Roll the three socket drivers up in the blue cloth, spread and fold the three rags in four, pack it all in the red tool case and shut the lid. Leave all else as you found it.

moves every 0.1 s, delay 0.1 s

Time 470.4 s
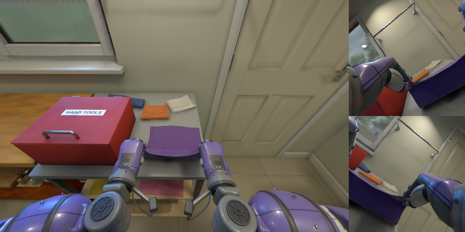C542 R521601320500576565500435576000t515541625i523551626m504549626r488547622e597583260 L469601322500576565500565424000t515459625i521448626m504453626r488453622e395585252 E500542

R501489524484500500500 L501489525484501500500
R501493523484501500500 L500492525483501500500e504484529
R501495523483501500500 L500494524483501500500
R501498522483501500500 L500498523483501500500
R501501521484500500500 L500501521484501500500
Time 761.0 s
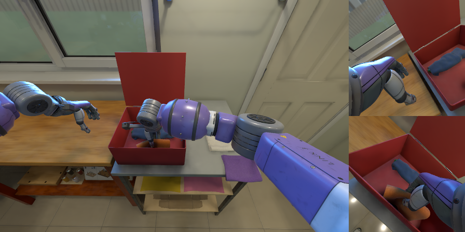C542 R473624341504596471485529594000t516542622i521557625m504557624r488552622e546565305 L412599350508600500499500400060t515490624i521415626m504416625r487415621e375543258 E500542

R500507508498502500500
R500507510498502500500
R500507510498502500500
R500508510498502500500
R500510511498503500500
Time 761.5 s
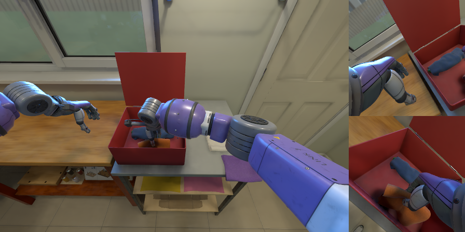C542 R473627345504594466488534593000t516542622i521557625m504557624r488552622e542566305 L412599350508600500499500400060t515490624i521415626m504416625r487415621e375543258 E500542

R500511512499503500500
R500511512499503500500
R500509510499502499500
R500507507499502499500
R500504504
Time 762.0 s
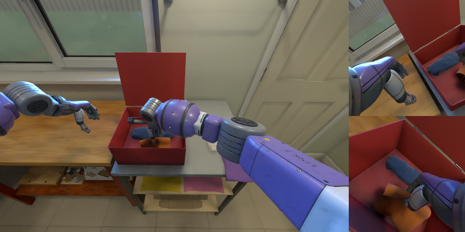C542 R473633351503593463492537593000t516542622i521557625m504557624r488552622e536566304 L412599350508600500499500400060t515490624i521415626m504416625r487415621e375543258 E500542

hold
hold
hold
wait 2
R500503503
R500505506500501501500
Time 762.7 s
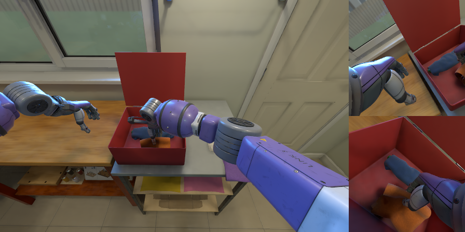C542 R473634352503593463493537593000t516542622i521557625m504557624r488552622e534566303 L412599350508600500499500400060t515490624i521415626m504416625r487415621e375543258 E500542

R500507509500502501500
R500507509501502500500
R499508509
R500508508502501500500
R500507507502502500500
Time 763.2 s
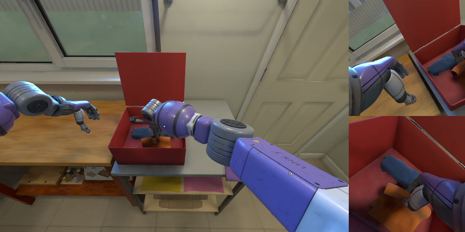C542 R473638356502593463495537593000t516542622i521557625m504557624r488552622e530567302 L412599350508600500499500400060t515490624i521415626m504416625r487415621e375543258 E500542

R501507507503502500500
R500506506504501500500
R500506505504501500500
R499505504504501500500
R500505504503500500500
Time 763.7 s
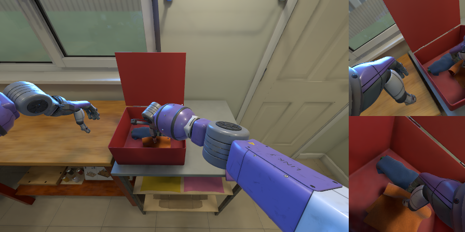C542 R473641360501595469498531595000t516542622i521557625m504557624r488552622e527568301 L412599350508600500499500400060t515490624i521415626m504416625r487415621e375543258 E500542

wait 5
Rt501512496m500496499
Rt501511496
R500500499t501510496i499492497m500497499r500501500
Rt500503499i499496499m500499500r500503500
Rt499493501i500503500m500504500r500507500
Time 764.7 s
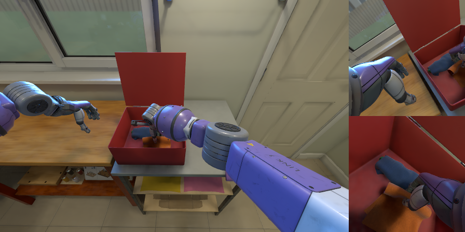C542 R473642360501596471498529596000t516542623i521557625m504557625r488553622e527568301 L412599350508600500499500400060t515490624i521415626m504416625r487415621e375543258 E500542

R500499500t499490501i500505500m500505500r500507499
Rt499489501i500506500m500505500r500507500
Rt500494501
hold
Rr500501500
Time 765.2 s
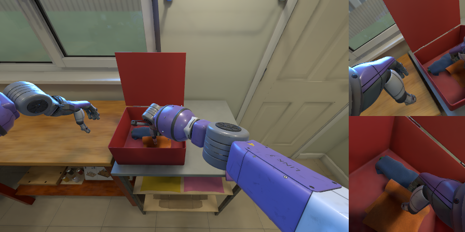C542 R473642360501596471498529596016t515531624i521562625m504562625r488562622e527568301 L412599350508600500499500400060t515490624i521415626m504416625r487415621e375543258 E500542

R500499500t500497500i500503500m500503500r500504500
R500498500
R500497500t500495500i500505500m500505500r500506500
R500496500
R500495500t500497500i500503500m500504500r500503500e504495503
R500494501m500502500e503495503
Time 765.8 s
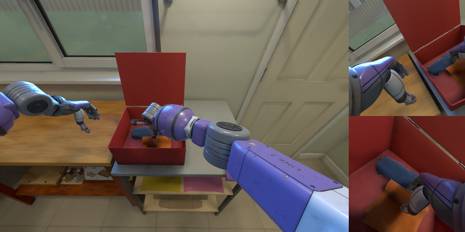C542 R473640360501596471498529596026t515526624i521568625m504567625r487568622e528568301 L412599350508600500499500400060t515490624i521415626m504416625r487415621e375543258 E500542

R500494501501500500500i500501500m500502500r500501500e502496502
R500494502t500499500i500501500r500501500e502497501
R500493502t500499500i500501500r500501500
R500493501501500500500r500501500
R500488501502500500500t500498500i500501500m500501500r500501500
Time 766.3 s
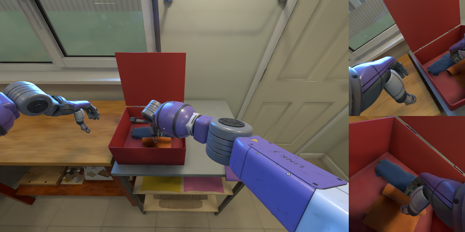C542 R473638361501596472498528596031t515524624i521570625m504570625r487570622e529566303 L412599350508600500499500400060t515490624i521415626m504416625r487415621e375543258 E500542

R501484500503500500500
R500480499503500500500i500501500r500501500
R500480499503500500500
R499484500503500500500
R500493500
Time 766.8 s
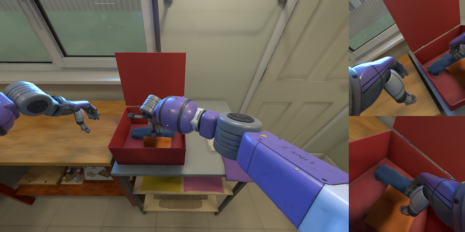C542 R473629361501597477498523597033t514523624i521571625m504571625r487571622e534563305 L412599350508600500499500400060t515490624i521415626m504416625r487415621e375543258 E500542

hold
hold
hold
R501488499501500500500t501499500i500501500m500501500r500501500
R504476499503501500500t501498500i500502500m500502500r500502500
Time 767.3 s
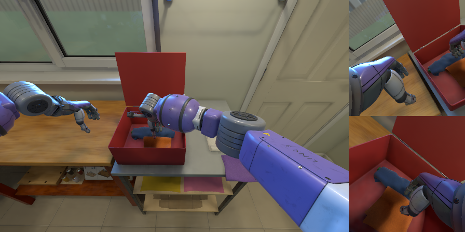C542 R473627361501598478498522598033t514522624i521571625m504571625r487572622e535563305 L412599350508600500499500400060t515490624i521415626m504416625r487415621e375543258 E500542

R508467499505501500500i500502500e520485507
R510467498505501500500t500497500i500502500m500502500r500502500
R513468497506501500500t500498500i500502500m500502500
R515473497506501500500t500498500i500502500m500502500r500502500
R519480496507500500500
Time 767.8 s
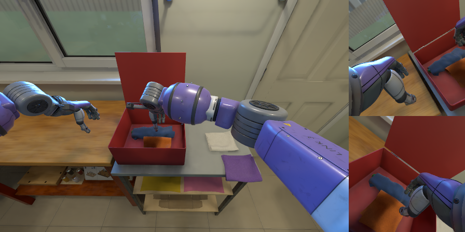C542 R478611360500599488499512599039t515519624i521574625m504574625r487574622e545557308 L412599350508600500499500400060t515490624i521415626m504416625r487415621e375543258 E500542

R524486496507500500500t500499500i500501500m500501500r500502500
R532490495508500500500t500499500i500501500m500501500
R537491495508500500500t500498500i500501500m500501500e542496493
R542492494509500500500i500501500m500501500e546496490
R544493493509500500500i500501500m500501500r500501500e546497486
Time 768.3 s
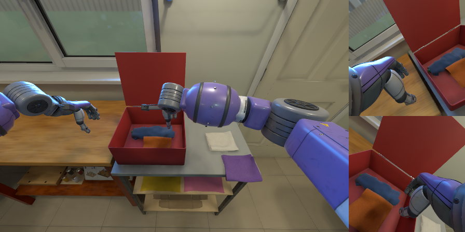C542 R493604358500600503500497600043t515518624i521576625m504576625r487576622e563555306 L412599350508600500499500400060t515490624i521415626m504416625r487415621e375543258 E500542

R545496492509500500500e546500482
R546497492509500500500t500499500i500501500m500501500e545500478
R544502491509500500500e542502475
R545505490510500500500i500501500m500501500r500501500e542502471
R547510488510500500500e541503467
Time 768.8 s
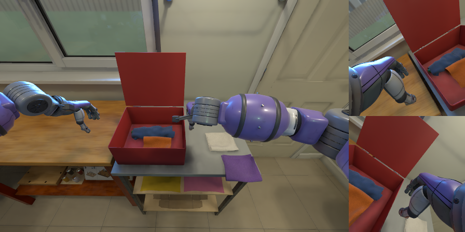C542 R517603355500598520500480598045t515517624i521577625m504577625r487577622e586555296 L412599350508600500499500400060t515490624i521415626m504416625r487415621e375543258 E500542

R549513487510500500500t500499500i500501500m500501500
R550516485510500500500
R548517484510500500500r500501500
R546519483511500500500
R543521482511500500500e524499460
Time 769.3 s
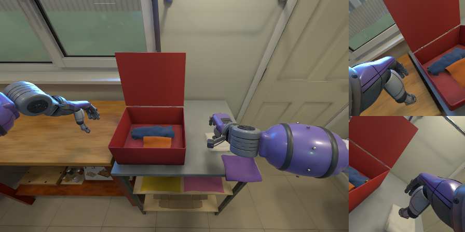C542 R542610348500593538499462593047t515516624i521578625m504578625r487578622e607557276 L412599350508600500499500400060t515490624i521415626m504416625r487415621e375543258 E500542

R537520481511500500500
R532518481511500500500
R527516479510501500500
R523515476510501500500
R520514473510500500500
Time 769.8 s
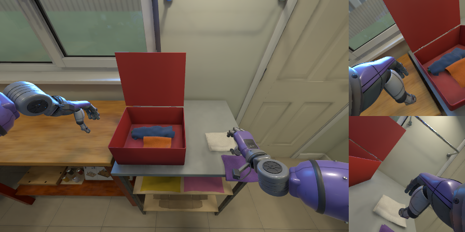C542 R559619338500584555500445584047t515516624i521578625m504578625r487579622e616557258 L412599350508600500499500400060t515490624i521415626m504416625r487415621e375543258 E500542

R519514470510500500500
R518514469511500500500
R515515469511500500500
R511515471510500500500
R509517473510500500500t500499500i500501500
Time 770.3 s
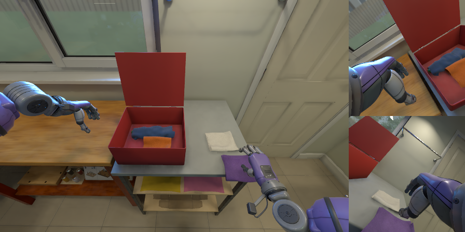C542 R568626323500572569500431572047t515516624i521578625m504578625r487579622e619558248 L412599350508600500499500400060t515490624i521415626m504416625r487415621e375543258 E500542

R507518476511500500500e494517501
R505520478512500500500m500501500r500501500
R504521480512500500500
R504522480512500499500t500499500
R503522484511500499500
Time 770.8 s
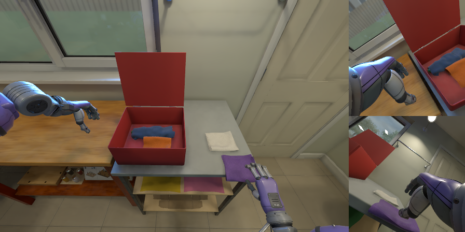C542 R572635311499556583500417556049t515515624i521579625m504579625r487579622e615567247 L412599350508600500499500400060t515490624i521415626m504416625r487415621e375543258 E500542

R501521489510500500500
R500519495508500500500
R500517499507501500500
R500516502506501500500
R500515502505501500500
